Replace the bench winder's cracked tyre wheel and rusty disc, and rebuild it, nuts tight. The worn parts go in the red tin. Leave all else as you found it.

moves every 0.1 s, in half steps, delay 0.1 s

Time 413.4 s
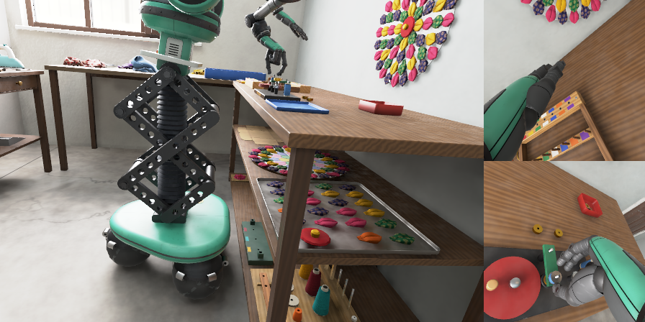C518 R534503566500600500588500453029t515527625i525571627m507571627r490540566l479539559e531437497 L553465643500600500400500493030t556396574i527357597m505347602r482355597l461379588e447399653

hold
hold
hold
R498478501e496470502
R504458498500498500500t500497500i500503500m500503500e495450498
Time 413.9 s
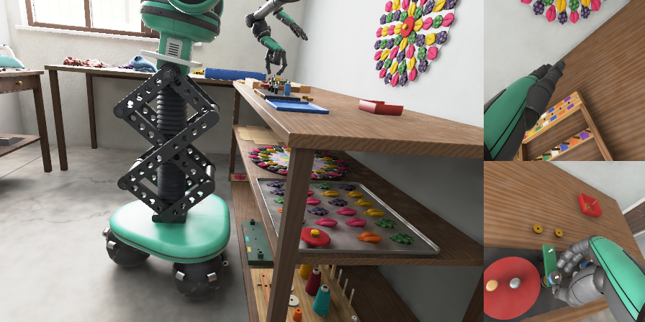C518 R534503566500600500588500453027t515526625i524568625m507568625r490540566l479539559e531437497 L553465643500600500400500493030t556396574i527357597m505347602r482355597l461379588e447399653

R529458487500482500500e499450463
R559472475500466500500e504466433
R584492463502464499500e504482418
R599514457500466500500
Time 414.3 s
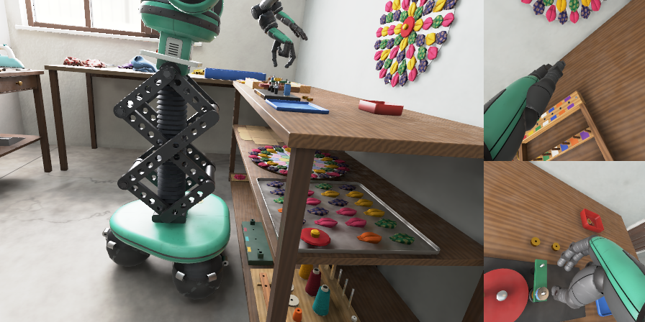C518 R543496562500600500595500468032t515523625i524570625m507571625r490540566l479539559e531427490 L553465643500600500400500493030t556396574i527357597m505347602r482355597l461379588e447399653

R600532459499468498500
R594550461501472497500
R582568467502472499500e500530454
R566578471500472500500e500532470
